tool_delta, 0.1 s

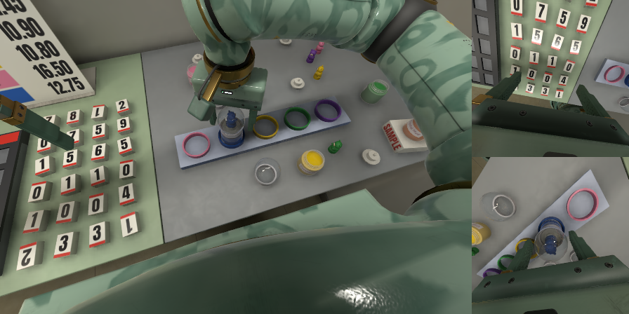R -9 308 217, 0 100 -1, -98 0 19, 71. L -315 229 108, 0 100 1, 96 0 29, 110. Base. Camera 1192, 0 92 40, 100 0 0

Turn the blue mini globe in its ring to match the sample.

R501500501500500447500 L500500500 B500500500
